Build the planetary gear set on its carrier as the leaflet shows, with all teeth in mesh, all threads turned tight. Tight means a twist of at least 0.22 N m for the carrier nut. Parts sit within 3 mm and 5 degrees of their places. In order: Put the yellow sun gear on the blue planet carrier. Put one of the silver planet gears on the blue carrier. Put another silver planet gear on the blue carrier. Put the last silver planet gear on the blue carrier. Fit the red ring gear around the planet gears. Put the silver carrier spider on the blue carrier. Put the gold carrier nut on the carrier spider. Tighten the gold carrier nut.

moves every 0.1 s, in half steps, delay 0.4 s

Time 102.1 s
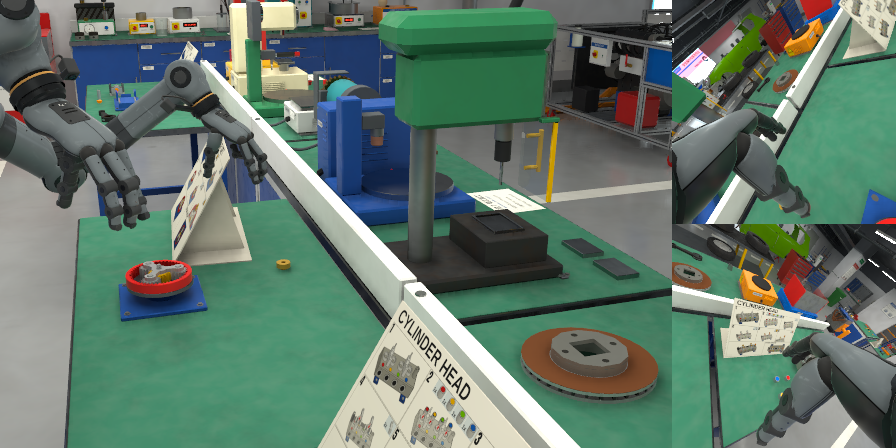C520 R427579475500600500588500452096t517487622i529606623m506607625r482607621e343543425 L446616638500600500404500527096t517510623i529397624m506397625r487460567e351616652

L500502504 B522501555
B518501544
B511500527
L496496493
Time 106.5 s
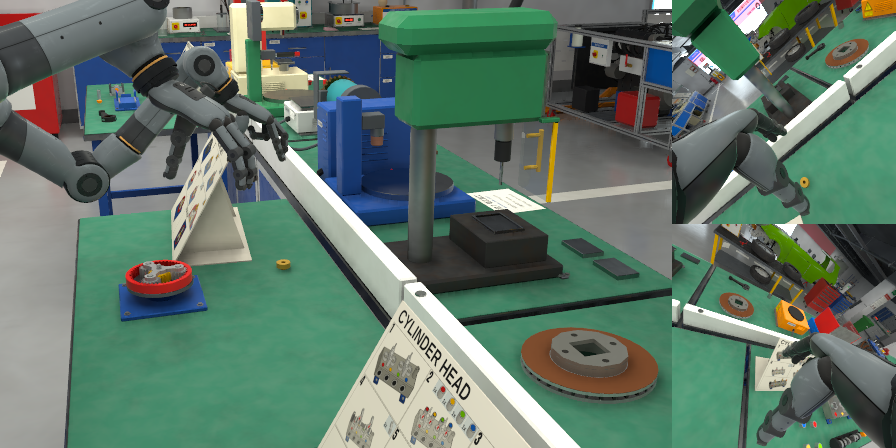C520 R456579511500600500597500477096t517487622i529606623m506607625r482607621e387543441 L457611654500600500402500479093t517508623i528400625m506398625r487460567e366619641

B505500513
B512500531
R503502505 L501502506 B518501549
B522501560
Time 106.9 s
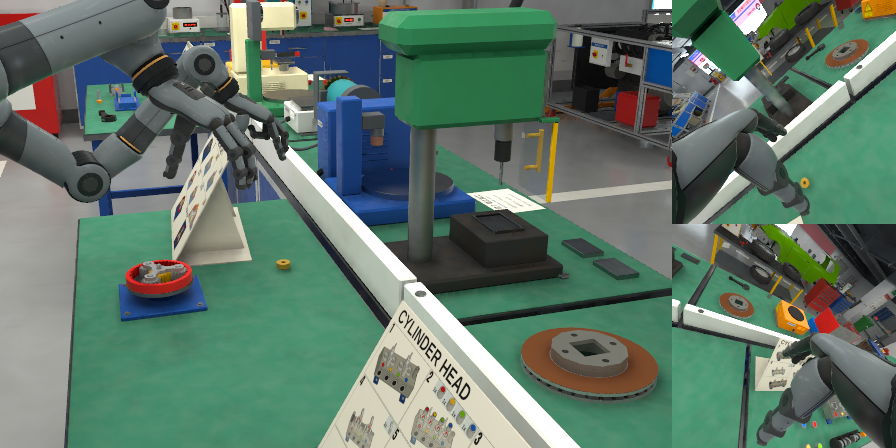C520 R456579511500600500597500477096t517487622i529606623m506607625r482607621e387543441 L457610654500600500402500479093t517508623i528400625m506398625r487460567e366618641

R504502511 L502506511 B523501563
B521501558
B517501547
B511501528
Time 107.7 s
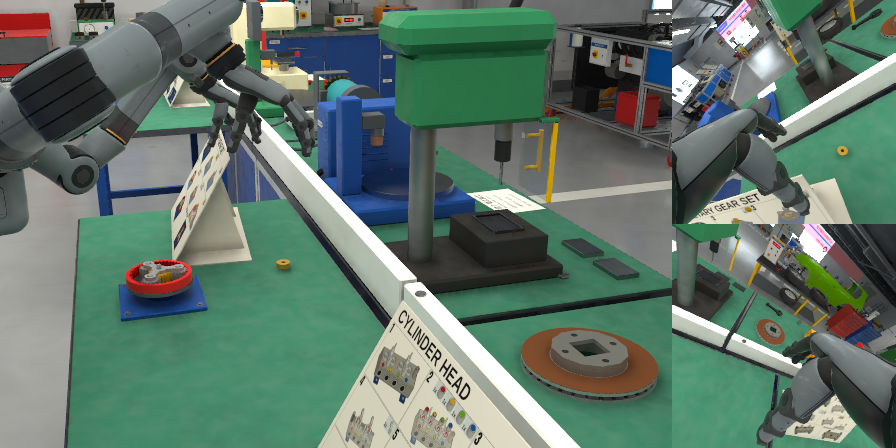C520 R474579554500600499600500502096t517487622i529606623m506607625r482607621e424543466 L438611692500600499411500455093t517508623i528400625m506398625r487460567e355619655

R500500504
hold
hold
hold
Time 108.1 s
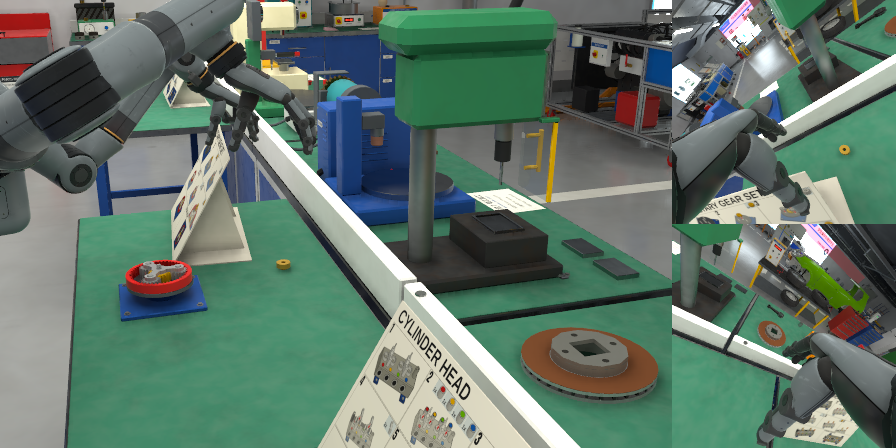C520 R474579553500600500600500503096t517487622i529606623m506607625r482607621e426543467 L438610692500600500411500455093t517508623i528400625m506398625r487460567e354618656

L498498497
hold
L501500502
hold
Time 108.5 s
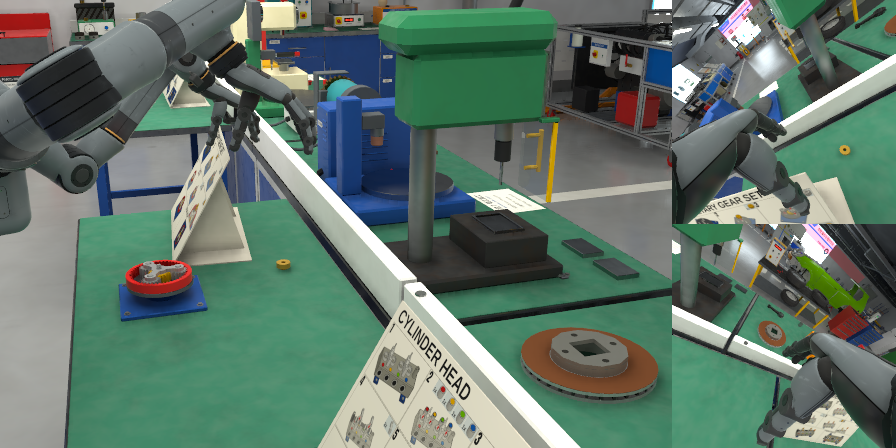C520 R474579554500600500600500502096t517487622i529606623m506607625r482607621e426543467 L439610692500600500411500455093t517508623i528400625m506398625r487460567e354618656

hold
hold
hold
L499486498t500501500i500498499m500499500
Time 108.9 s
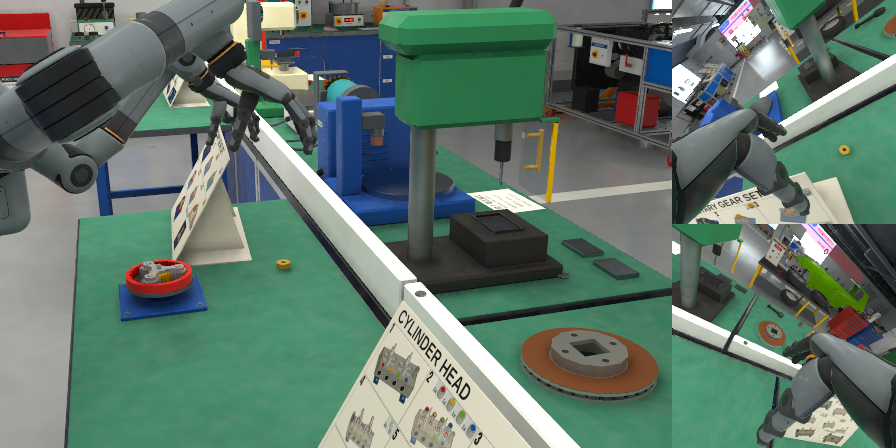C520 R474579553500600500600500502096t517487622i529606623m506607625r482607621e426543467 L439610692500600500411500455093t517508623i528400625m506398625r487460567e354618656

L500472500
L500456500
L500448500
L500454500e520476507
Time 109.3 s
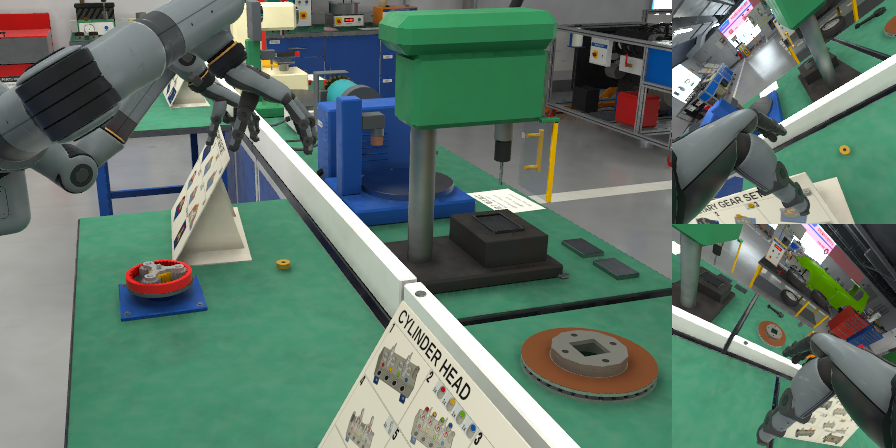C520 R474579553500600500600500502096t517487622i529606623m506607625r482607621e426543467 L439610692500600500411500455093t517508623i528400625m506398625r487460567e354618656

L498470501
L500486500
L500494500
hold
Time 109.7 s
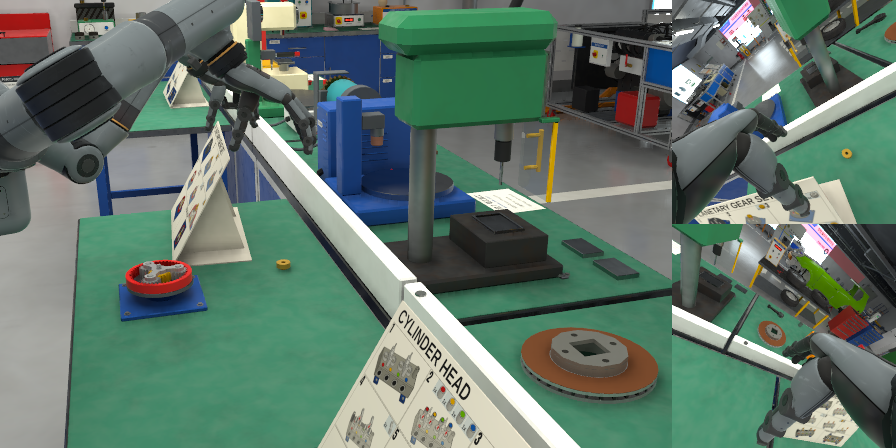C520 R474579554500600500600500502096t517487622i529606623m506607625r482607621e426543467 L439600692500600500411500455093t517509623i528402626m506398625r487460567e357614658

hold
hold
hold
L503498498503504498500
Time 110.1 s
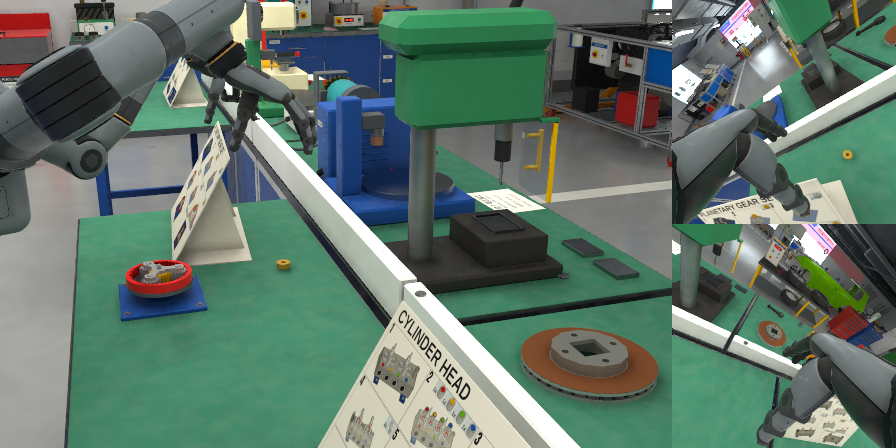C520 R474579554500600500600500502096t517487622i529606623m506607625r482607621e426543467 L439597692500600500411500455093t517509623i528402626m506398625r487460567e359611659

L510496497504508495500
L515494494507512491500
L522490489510516489500e495502503
L527488486512520488500e492500507
L530486484514524485500e493502504
L534482480515526482500e492504502
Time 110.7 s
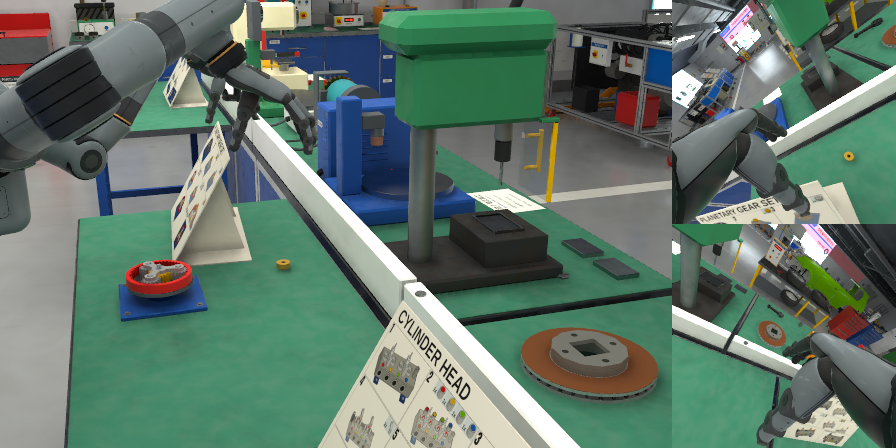C520 R474579553500600500600500502096t517487622i529606623m506607625r482607621e426543467 L440597691502600501410502457093t517509623i528402626m506398625r487460567e359612659

L536478474517528478500e490504503
L540476469520532474500e489506502
L541470464520534472500e489506502
L541466459519534470500e489506504
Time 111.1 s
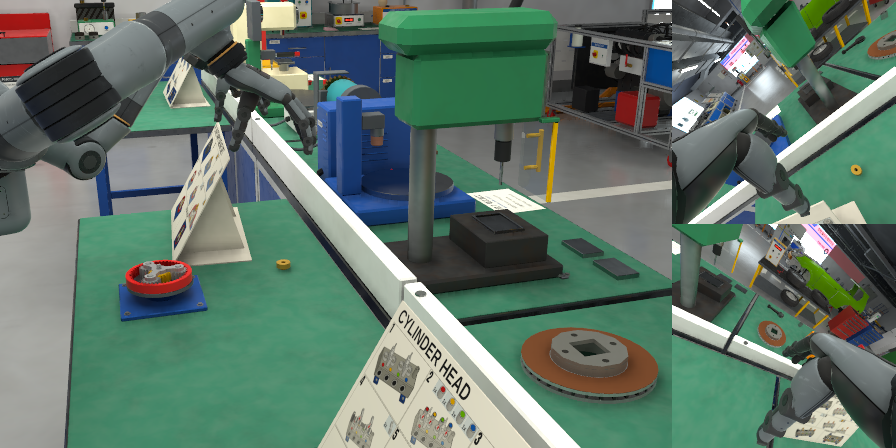C520 R474579553500600500600500502096t517487622i529606623m506607625r482607621e426543467 L445594689510599508406512470093t517509623i528402626m506398625r487460567e358612659

L540462453519532465500e487506505
L538458450519532461500e486506504
L534454447519532458500e485506502
L529450448517528458500e483506503
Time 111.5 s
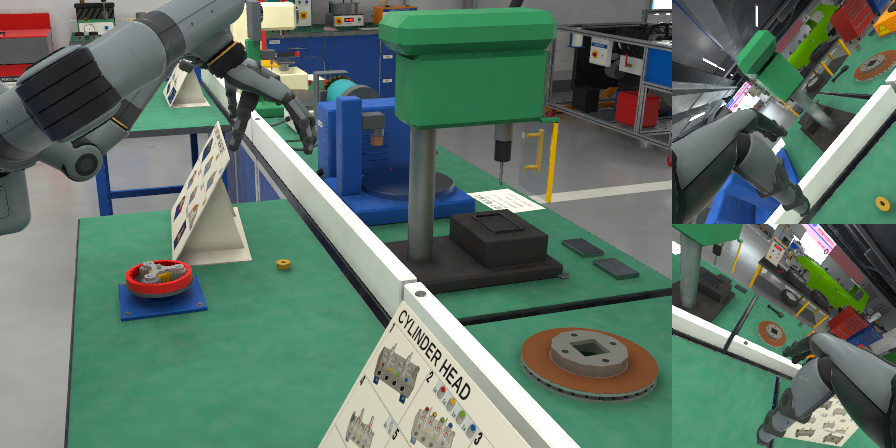C520 R474579553500600500600500502096t517487622i529606623m506607625r482607621e426543467 L454589684530594518405532495093t517509623i528402626m506398625r487460567e356613660

L522446452513524455500e484508505
L516444456511520452500e481508504
L511444463505512450500e481508504
L505446476501506451500e481508504
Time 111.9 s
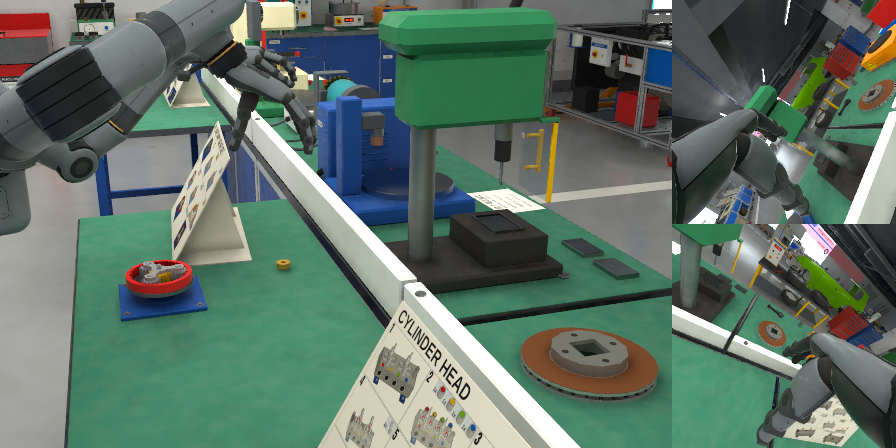C520 R474579553500600500600500502096t517487622i529606623m506607625r482607621e426543467 L464579673558579520419554523093t517509623i528402626m506397625r487460567e354613661

L499450491497498453500e481508504
L496456509493490457500e480506502
L493466527489484462500e481504504
L489470537487480470500e482500509
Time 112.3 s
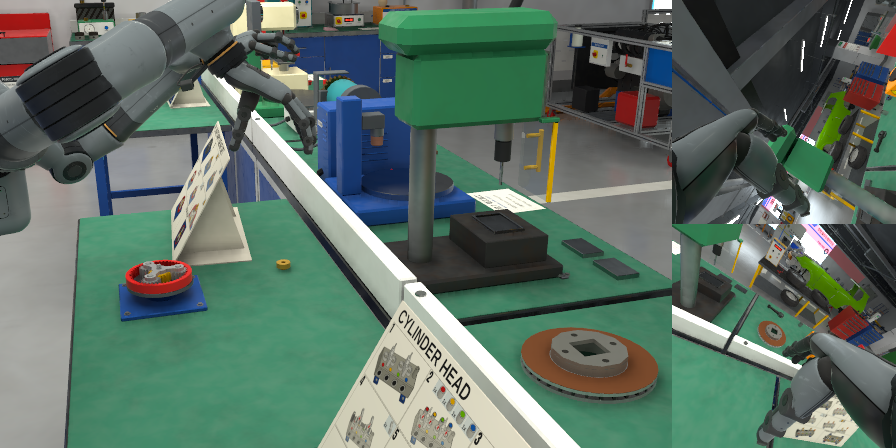C520 R474579553500600500600500502096t517487622i529606623m506607625r482607621e426543467 L469564662586548515450576541093t517509623i528402626m506397625r487460567e350615663

L488470535490484480500e484486516
L489464528494490490500e488474526
L494470529496492498500e489468528
L495478531497492502500e489466528
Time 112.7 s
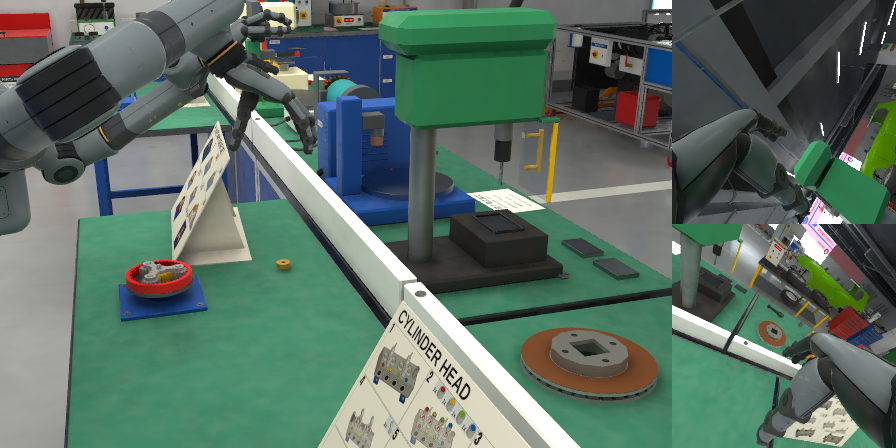C520 R474579553500600500600500502096t517487622i529606623m506607625r482607621e426543467 L469554664596519520475590535093t517509623i528402626m506397625r487460567e345615664

L500492535493490509500e486464527
L503504540495488515500e484462528
L507516543495488519500e483460526
L508530544495488524500e482460525
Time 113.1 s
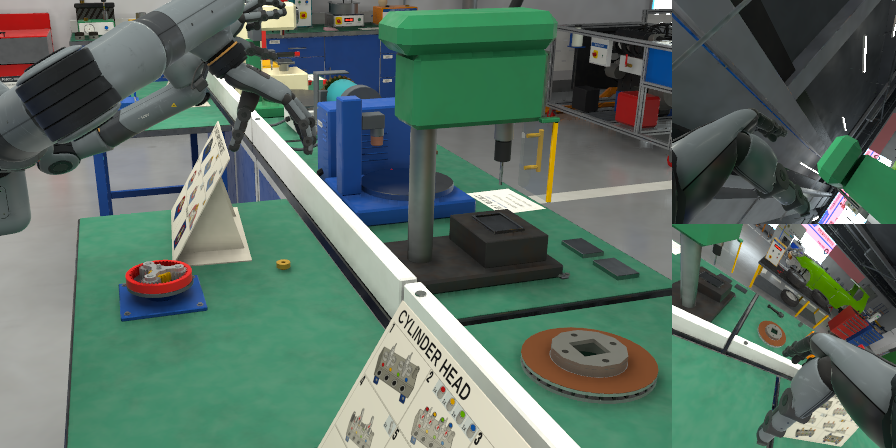C520 R474579553500600500600500502096t517487622i529606623m506607625r482607621e426543467 L467547671595512528480594528093t517509623i528402626m506397625r487460567e342610669

L507540547496488528500e481460523
L504554546494488534500e480460521
L499564542496490537500e482460520
L495572538498492540500e481460518
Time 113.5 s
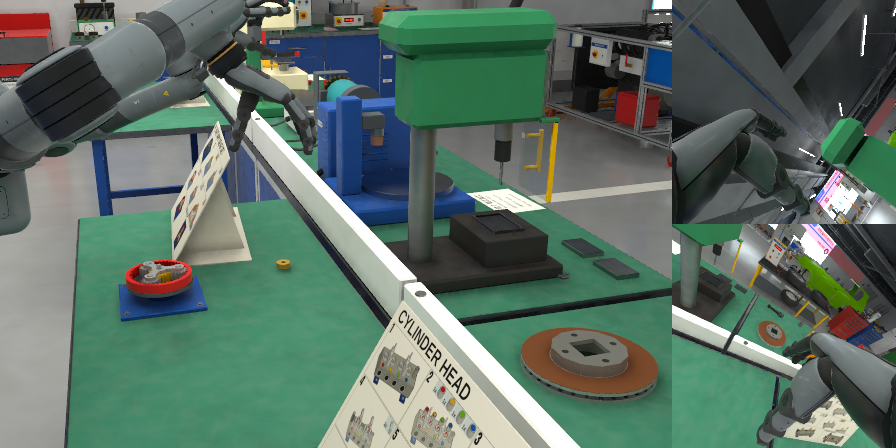C520 R474579553500600500600500502096t517487622i529606623m506607625r482607621e426543467 L467547679592521534470593523093t517509623i528402626m506397625r487460567e339602675

L488576535498494543500e480458517
L481572535498494543500e476458514
L471554534500496539500e478456513
L462532534501498537500e479454512
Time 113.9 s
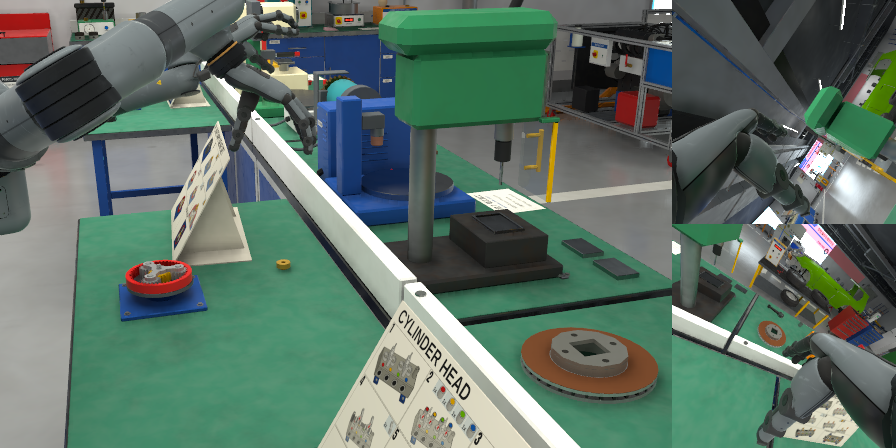C520 R474579553500600500600500502096t517487622i529606623m506607625r482607621e426543467 L468558689581543540448584516093t517509623i528402626m506397625r487460567e335594680

L458504534494496534500e483452510
L464462529477486523500e503464505
L474422523458474508500e523478500
L480408514448468498500e540488497
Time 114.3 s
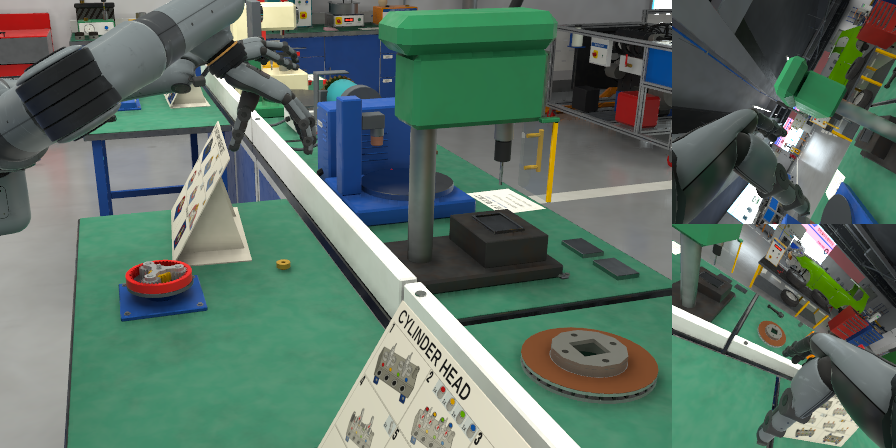C520 R474579553500600500600500502096t517487622i529606623m506607625r482607621e426543467 L464576698560568543422561513093t517509623i528402626m506397625r487460567e330585683

L481412507444468496500e544490495
L479428501447470497500e543494493
L482460492452474501500e540498493
L498516478460476515500e542506489
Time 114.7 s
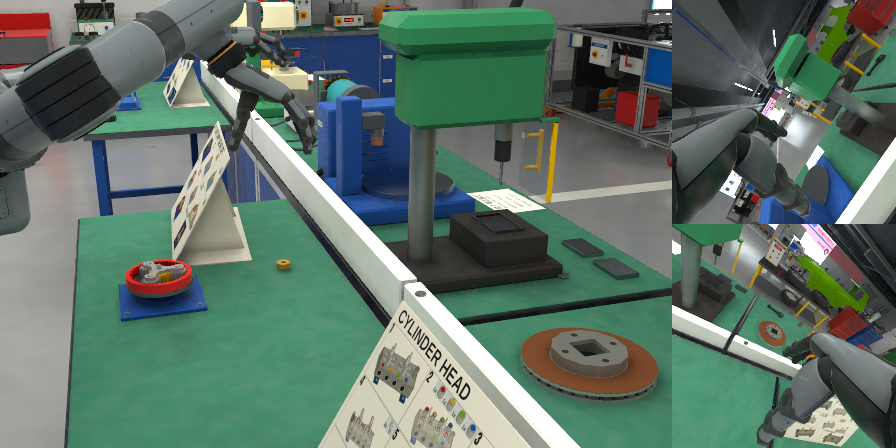C520 R474579554500600500600500502096t517487622i529606623m506607625r482607621e426543467 L455570705543583535412548496093t517509623i528402626m506397625r487460567e330577684

L519574461472478528500
L530606452484482533500
L526602454493486532500
L515586459497488527500
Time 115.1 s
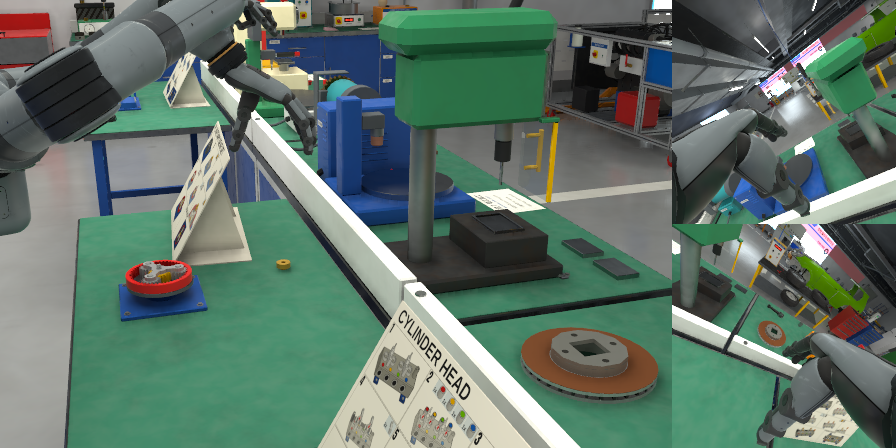C520 R474579553500600500600500502096t517487622i529606623m506607625r482607621e426543467 L451556703540591508418539459093t517509623i528402626m506397625r487460567e339576683

L508570463499490522500
L505558469501492518500
L502546476502492515500
L502536480502494511500
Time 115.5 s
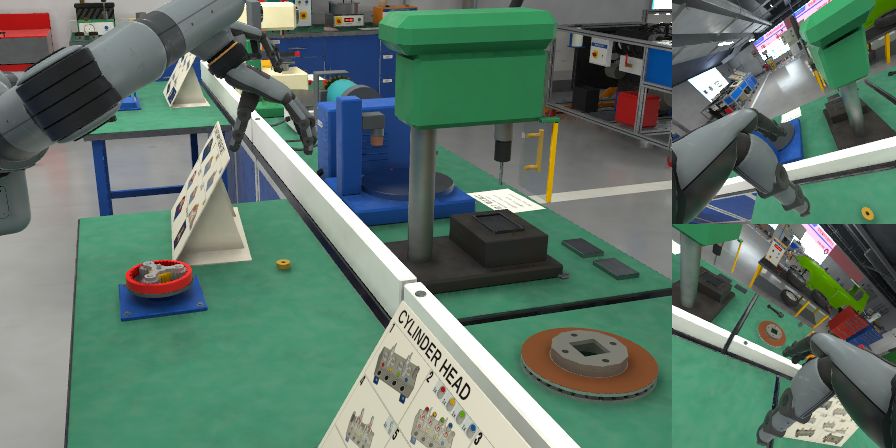C520 R474579553500600500600500502096t517487622i529606623m506607625r482607621e426543467 L454573695521598499419516444093t517509623i528402626m506397625r487460567e348580680

L502524485500496507500
L500514493500498504500
hold
hold
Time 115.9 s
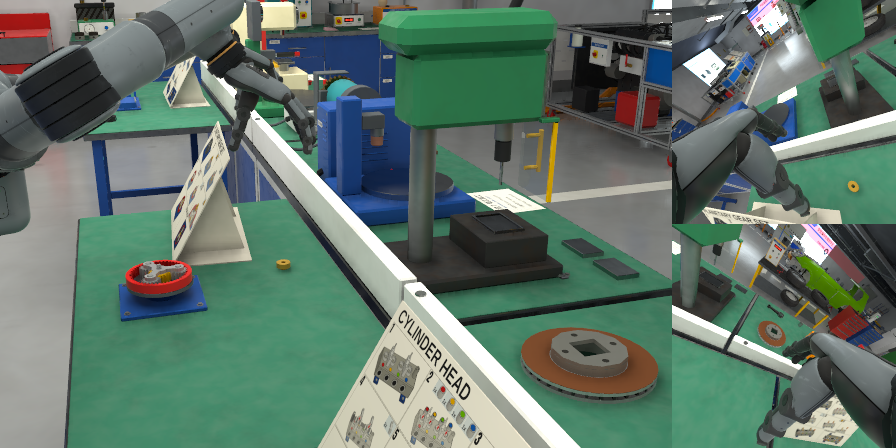C520 R474579553500600500600500502096t517487622i529606623m506607625r482607621e426543467 L455589687504600500422503437093t517509623i528402626m506397625r487460567e353582677

hold
hold
L502514499t500496501i500497499m500502500
L500534500t500491501i500503499m500507500
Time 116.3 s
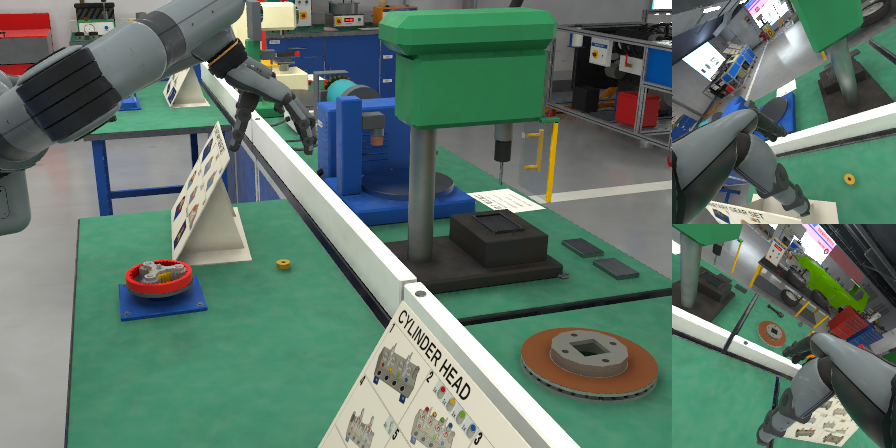C520 R474579553500600500600500502096t517487622i529606623m506607625r482607621e426543467 L456592685500600500424500435093t517509623i528402626m506397625r487460567e354583677

L500560500t500487500i499507499m500512500e485522502
L500578500t500489500m500512500
L502594499t500492499i499507499m500512500
L503602498t500490500i499509500m500512500
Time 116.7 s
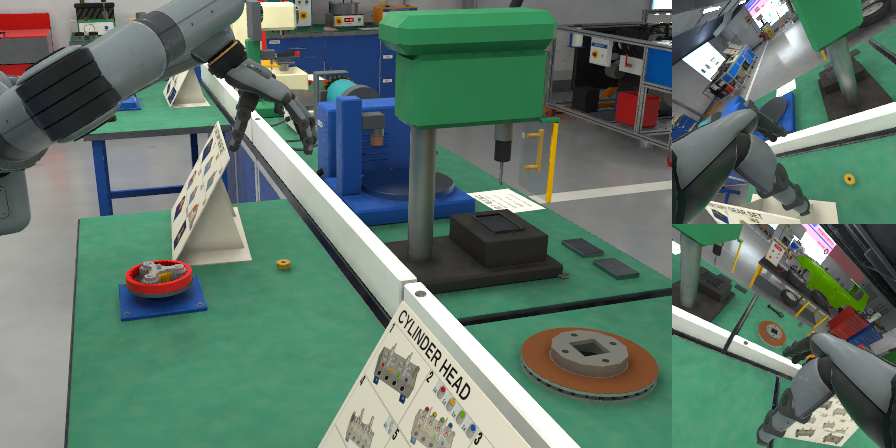C520 R474579553500600500600500502096t517487622i529606623m506607625r482607621e426543467 L456594685500600500424500436091t517507624i528402626m506398625r487460567e354584676

L505604497t500495500i499510500m500510500
L509606495t500496500i500504500m500505500
L511606496t500497500i500504500m500503500e496534486
L513604495i500503500
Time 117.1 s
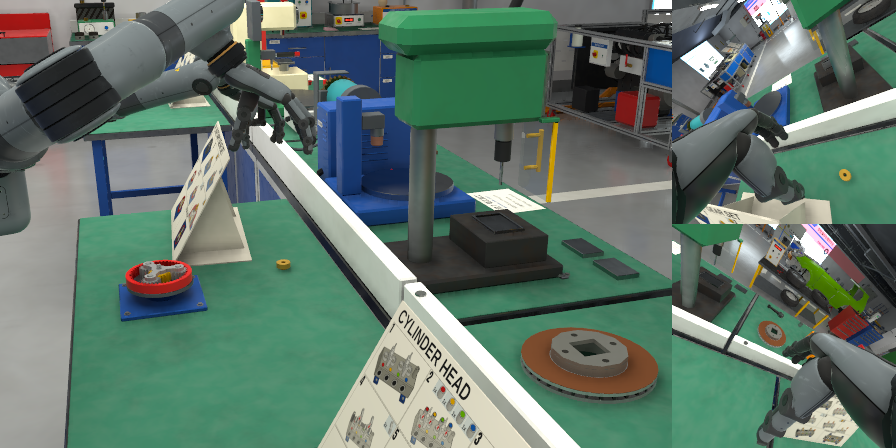C520 R474579553500600500600500502096t517487622i529606623m506607625r482607621e426543467 L456613685500600500424500436065t517494624i527411625m506413625r487460567e350591676

L515602494t500501500i500500499m500501500
L520602490t500495499i500503499m500503499r500500499
L523600488t500499500i500501500m500500499r500499500
L525598487t500495499i500503500m500502499
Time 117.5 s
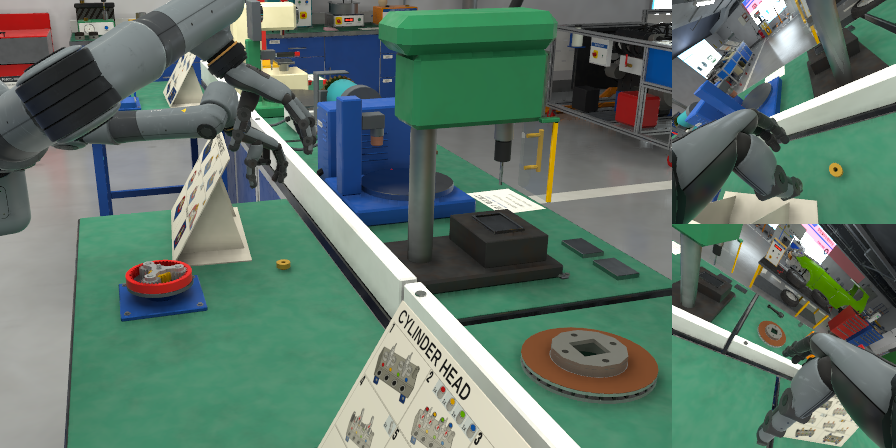C520 R474579553500600500600500502096t517487622i529606623m506607625r482607621e426543467 L458636684500600500424500435052t517488624i527419625m506421625r487460567e349599673

L526588489t499500500i500500501m500498500r500500501
L523578491m500499501e528516469
L515556494i500499500e520508479
L508536498t500501500
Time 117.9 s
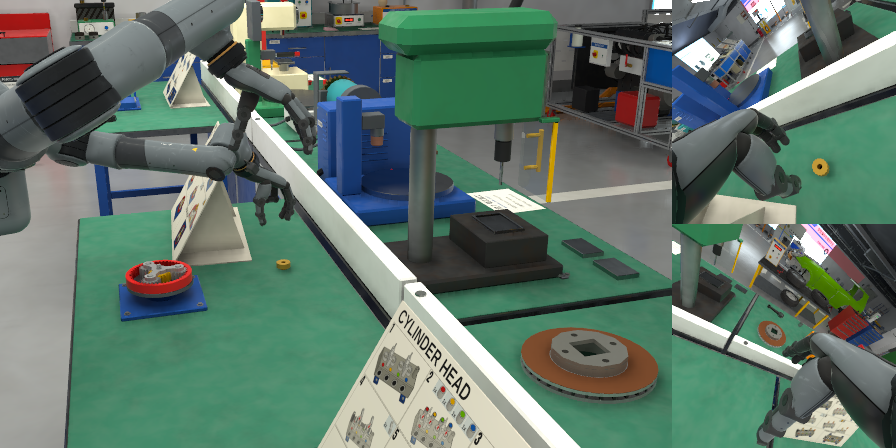C520 R474579553500600500600500502096t517487622i529606623m506607625r482607621e426543467 L463659682500600500424499435047t517485623i526421625m506423624r487460566e352607667

L502518499
hold
hold
hold
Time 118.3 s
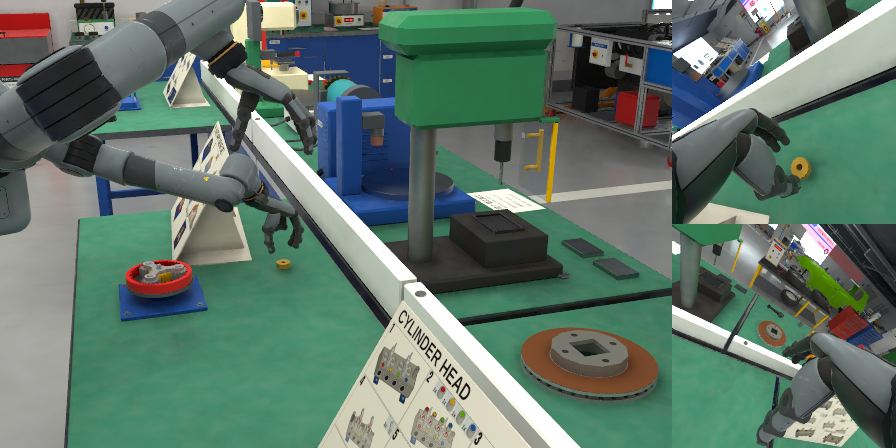C520 R474579553500600500600500502096t517487622i529606623m506607625r482607621e426543467 L467674680500600500424500436047t516485623i526421625m506421625r487460567e358611661

L496516500
L491532501
L494538501
L498534501
L500522500
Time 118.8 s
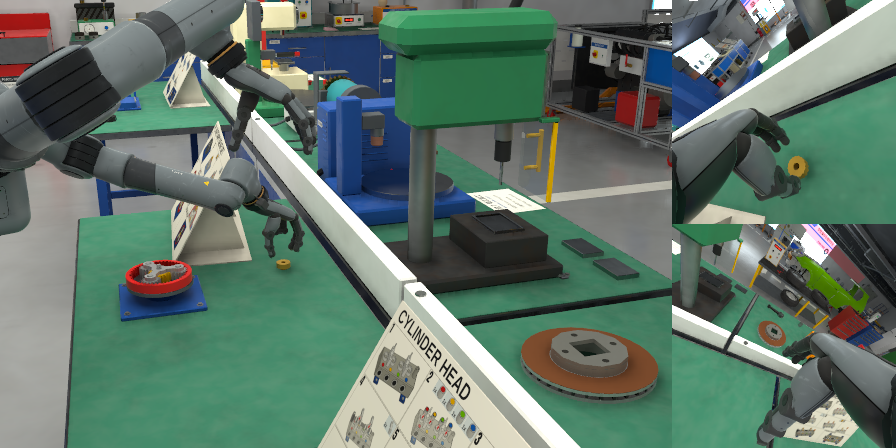C520 R474579553500600500600500502096t517487622i529606623m506607625r482607621e426543467 L467675680500600500424500435048t516485623i526421625m506421625r487460567e358612660

hold
hold
Lt500497500i500503500m500503500
Lt500495500i500505500m500505500
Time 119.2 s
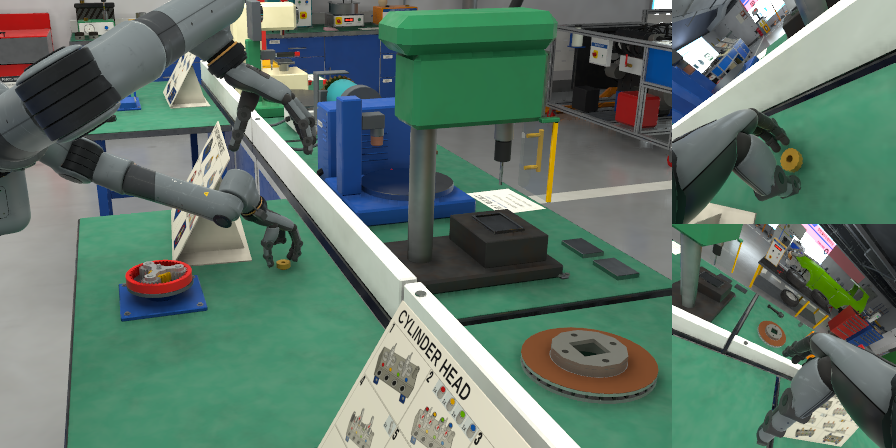C520 R474579553500600500600500502096t517487622i529606623m506607625r482607621e426543467 L466683680500600500424500435048t516485623i526421625m506421625r487460567e358614657

Lm500505500
Lt500496500i500505500m500505500
Lt500496500i500505500m500505500
Li500505500m500505500
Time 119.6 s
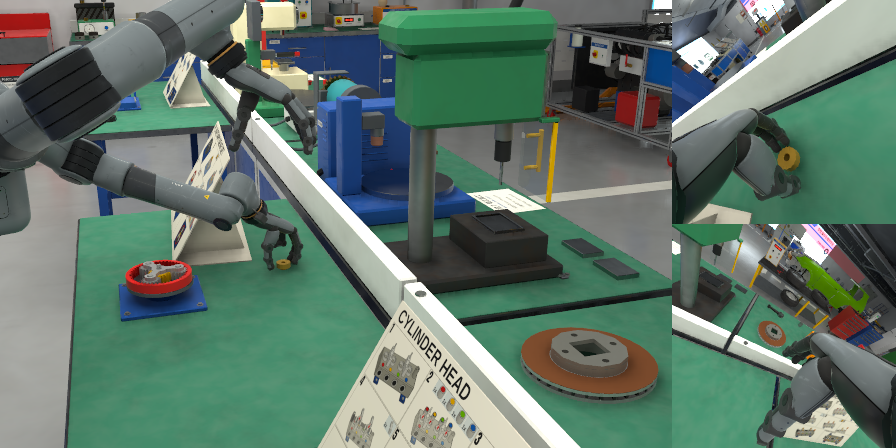C520 R474579553500600500600500502096t517487622i529606623m506607625r482607621e426543467 L466684680500600500424500435045t516484623i526422625m506423625r487460567e359614657

Lt500497500i500505500m500506500
Lt500496500i499505500m500505500
Li500501500m500506500
Lt500501500m500506500
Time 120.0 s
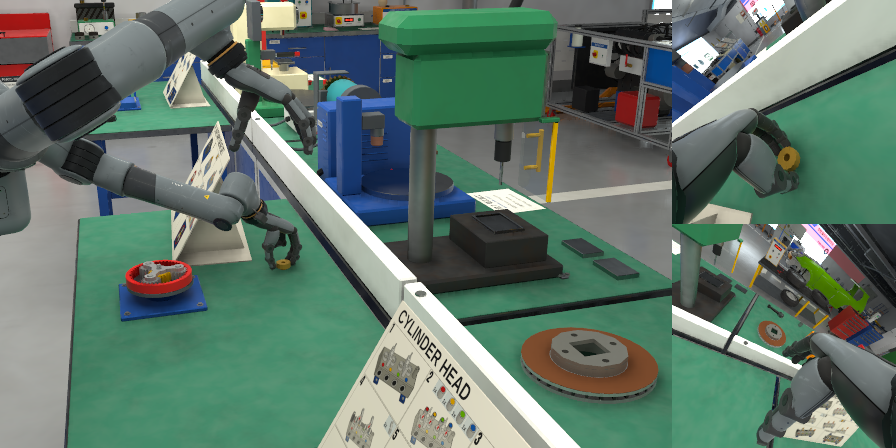C520 R474579553500600500600500502096t517487622i529606623m506607625r482607621e426543467 L466684680500600500424500435034t517479623i526428625m506429625r487460567e359614657

Lt501498499i500503499m500502499
Lt501491499i499507499m500503498r500500498
Lt501489498r500500497
Li500504499
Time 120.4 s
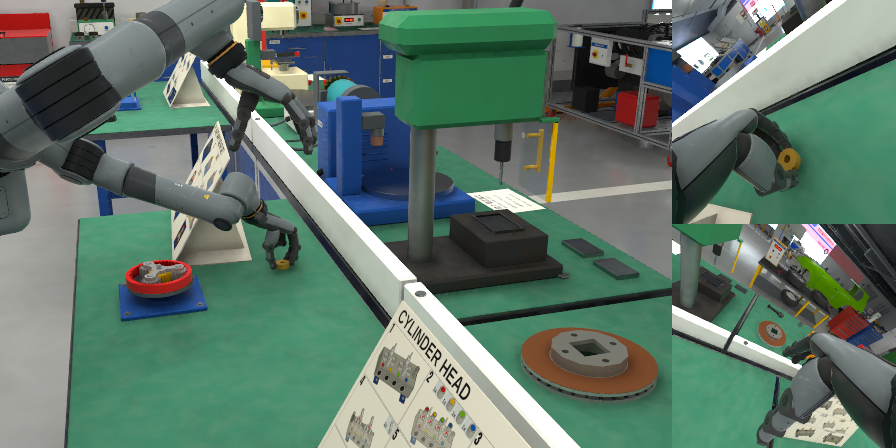C520 R474579553500600500600500502096t517487622i529606623m506607625r482607621e426543467 L466683680500600500424500435028t516477624i526431625m506435625r487460567e359614657

Lt501490498i500505499m500503499r500500497
Lt501489498i499506498m500504498r500500497
Lt501489498i499507498m500505498r500500497
L499498498r500500497
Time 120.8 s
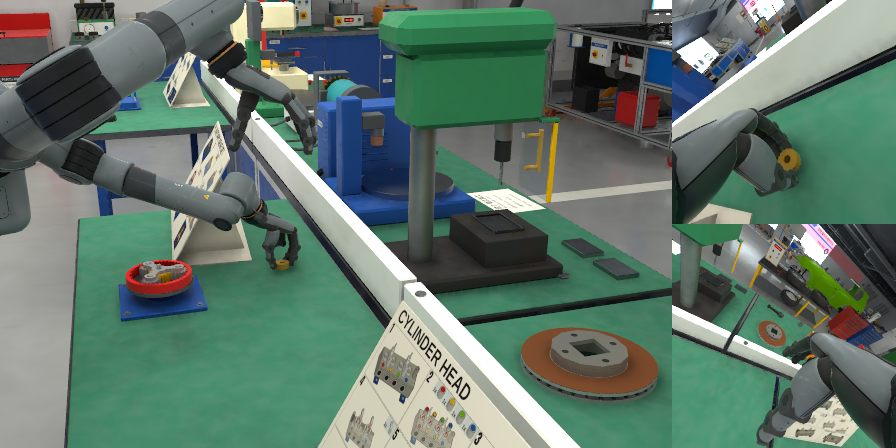C520 R474579553500600500600500502096t517487622i529606623m506607625r482607621e426543467 L466683680500600500424500435027t517477624i525432625m506436625r487460565e359614657

L495486496t501488498r500500497
L489472493
L467460480r500499497
L446456464t501487497
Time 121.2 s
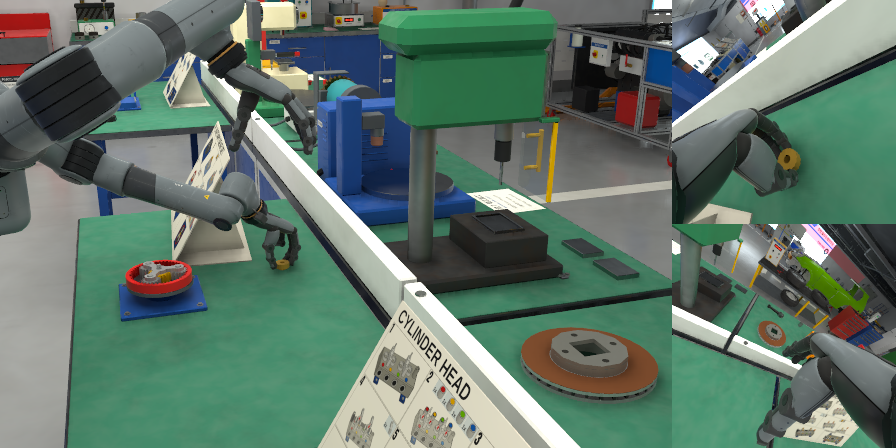C520 R474579553500600500600500502096t517487622i529606623m506607625r482607621e426543467 L466684680500600500424500435026t517477623i525432625m506436624r487460561e359614657

L430458453t501486496i499508498m500505498e428504536
L422460447t502484496i499509498m500506498r500499499
L418464444
L415468443499500503500r500498499
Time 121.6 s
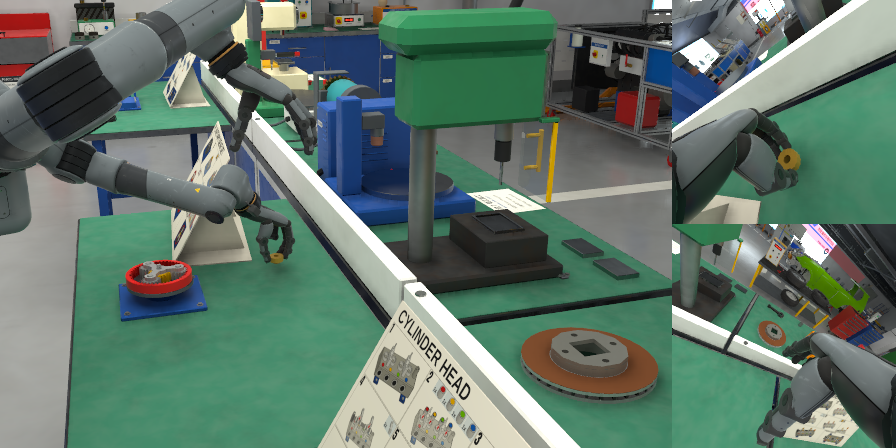C520 R474579553500600500600500502096t517487622i529606623m506607625r482607621e426543467 L461677677500600500424500435026t516477624i525432625m506436624r487459558e353615660

L415472443
L416474441e436498510
L414476442e438494509
L414478442
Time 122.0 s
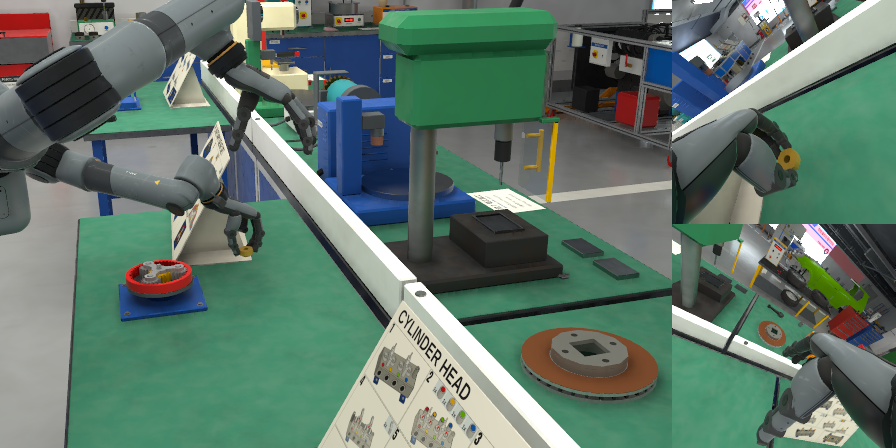C520 R474579554500600500600500502096t517487622i529606623m506607625r482607621e426543467 L444668665501600501424501435026t516476623i525432625m506436624r487458557e337616667

L414480442
L415482443
L422488447e449496496
L430496453e456494496
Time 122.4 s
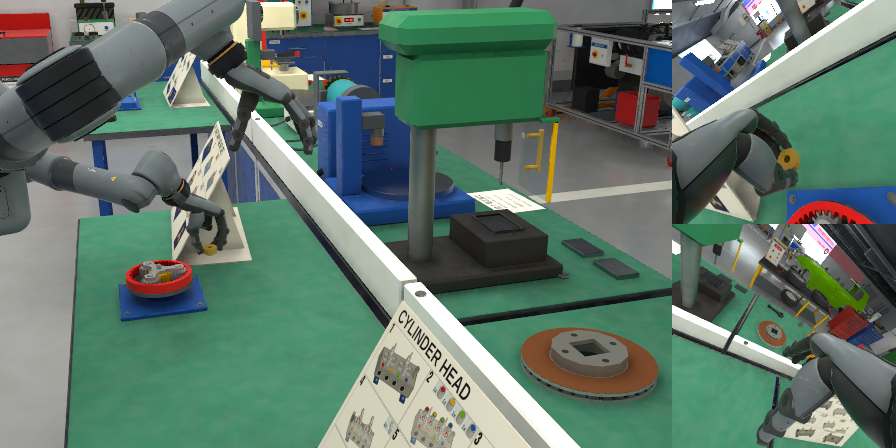C520 R474579553500600500600500502096t517487622i529606623m506607625r482607621e426543467 L427663654501600501424501435026t516476623i525432625m506436624r486457556e322616669

L450506467
L472512480
L488510491
L496504498498498501500
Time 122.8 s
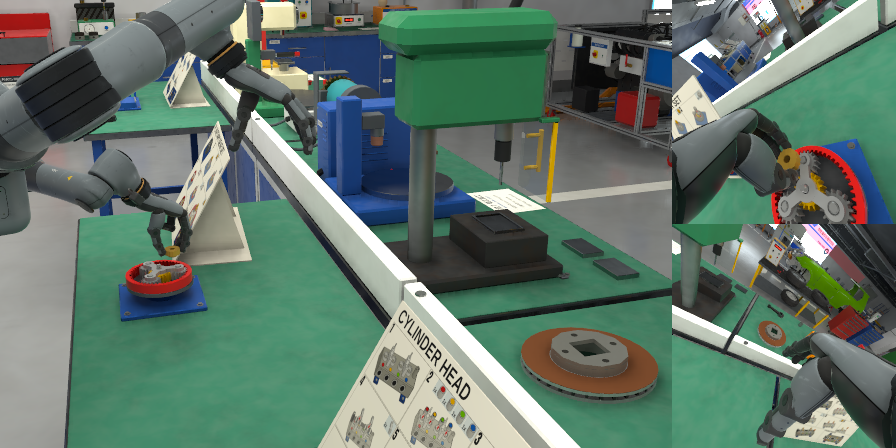C520 R474579553500600500600500502096t517487622i529606623m506607625r482607621e426543467 L407659641501600501424501435026t516476623i525432625m506436624r486457556e309616668

hold
hold
hold
L501502502
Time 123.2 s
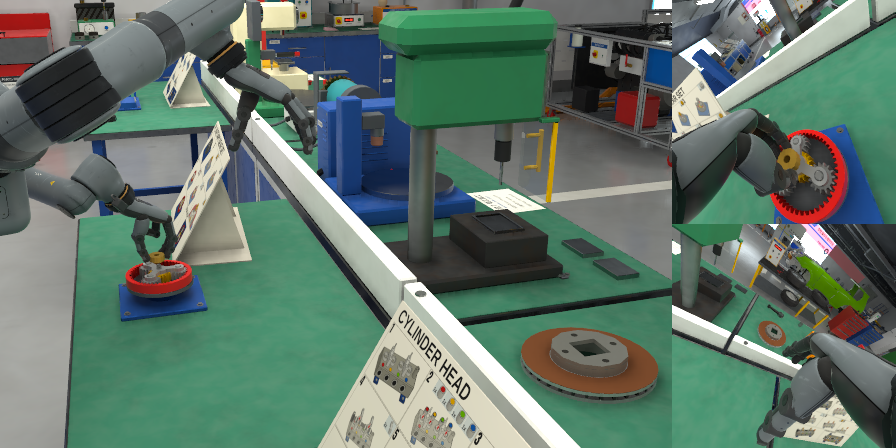C520 R474579553500600500600500502096t517487622i529606623m506607625r482607621e426543467 L402661637500600501424501435026t516476623i525432625m506436624r486457556e303616666

L504508502
L504510502
L502510503
L499510503
L498510501
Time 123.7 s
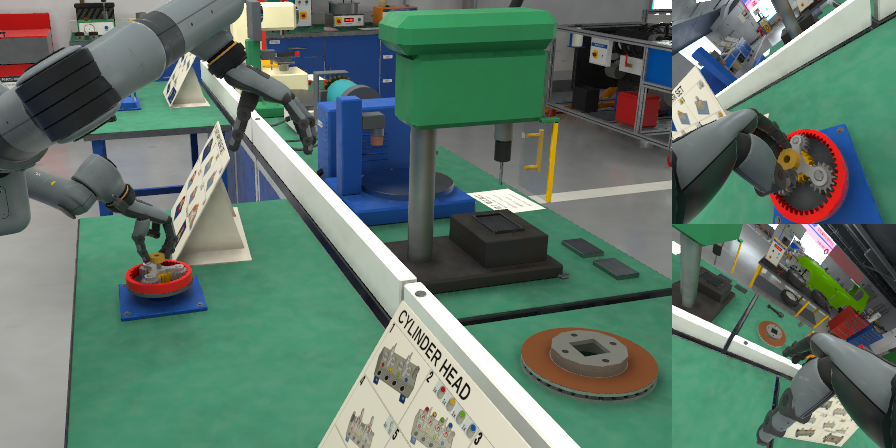C520 R474579553500600500600500502096t517487622i529606623m506607625r482607621e426543467 L402661637500600500424500434026t516476623i525432625m506436624r486457556e304616666

L500500500
hold
hold
hold
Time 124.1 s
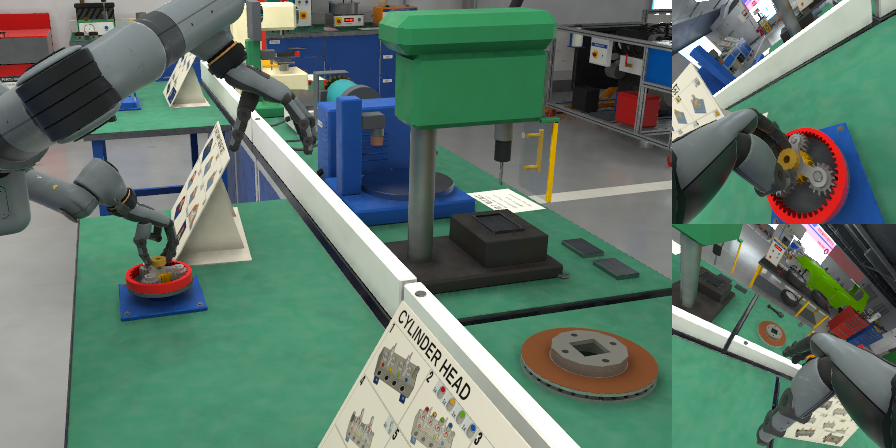C520 R474579553500600500600500502096t517487622i529606623m506607625r482607621e426543467 L402663638500600500424500434026t516476623i525432625m506436624r486457556e303616666

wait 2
L500498500500548500500
L499498498500594500500
L497498499498608501500
L497500499498608501500e503382552
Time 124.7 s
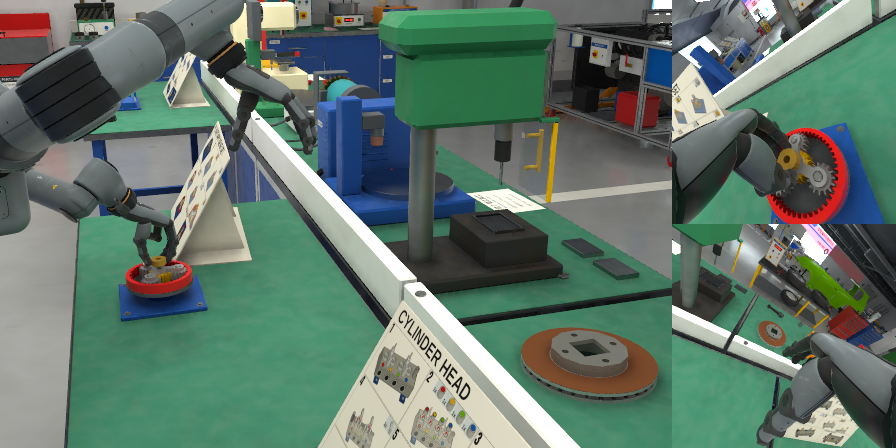C520 R474579553500600500600500502096t517487622i529606623m506607625r482607621e426543467 L402663638500600500424500434026t516476623i525432625m506436624r486457556e303616666

L497500499498596501500t501484496i499511497m500507497
L497498499498584501500
L496498500497578499500
L495498503499574498500
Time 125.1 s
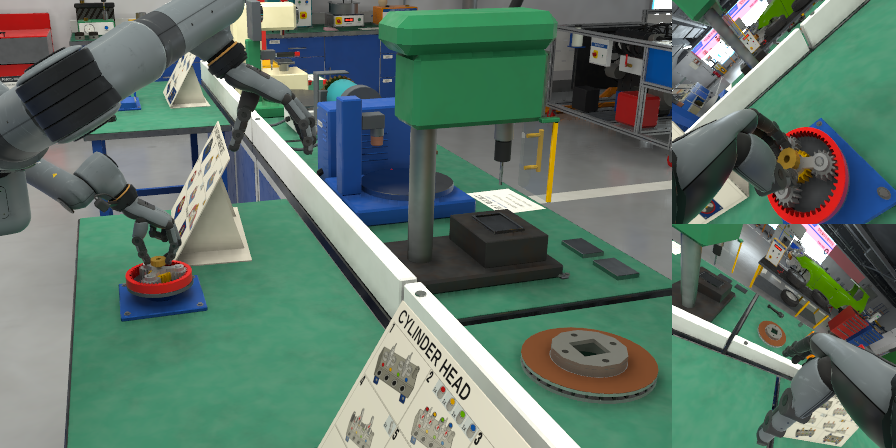C520 R474579554500600500600500502096t517487622i529606623m506607625r482607621e426543467 L402663638499600501401499485026t517475623i525432625m506435625r486457556e298600674

L496500505500572500500
L498500504501576502500
L497500502502586503500
L495498503499592503500t501487497i499513497m500509497
